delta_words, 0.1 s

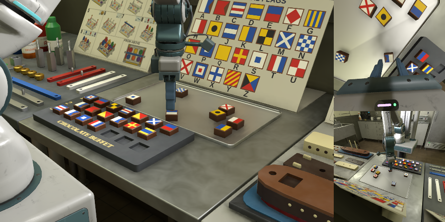R 4 371 897, 0 100 0, -7 0 -100, 38. Camera 423, -1 41 91, 100 2 0

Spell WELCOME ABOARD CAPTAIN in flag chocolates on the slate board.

R right 1 down 5 away 1 tipaway 0
